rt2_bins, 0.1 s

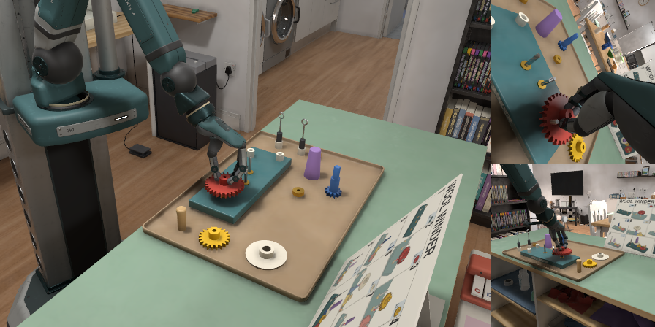R 486 196 81, 18 -18 -97, 75 67 2, 15, tips 15 27 125, 21 57 125, 4 57 126. Camera 1184 -316 640, -67 54 -52, 61 79 4

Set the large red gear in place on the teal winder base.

0 128 128 123 128 128 128 255 128 128 128 128 128 128 128 128 128
